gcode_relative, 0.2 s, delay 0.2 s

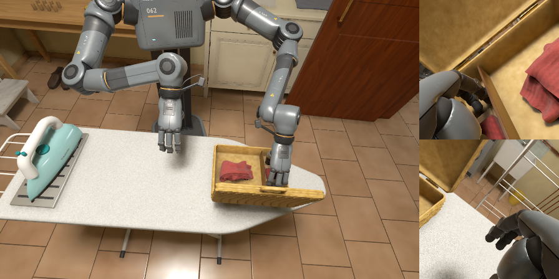R 575 -53 1030, 0 0 -100, 96 -28 0, 80, tips 17 -1 124, 28 95 125, 6 95 125, -17 95 121. L 707 258 905, 0 -1 -100, -96 27 0, 77, tips 17 1 124, 28 -92 125, 6 -93 124, -17 -91 121. Base. Camera 997 -74 1607, -55 18 -81, 23 97 5

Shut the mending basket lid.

T1 G91 G1 X0.0 Y0.0 Z0.0 A0.0 B0.0 C0.0 S79.7
T2 G91 G1 X-0.5 Y-0.6 Z37.5 A0.0 B0.0 C0.0 S81.4
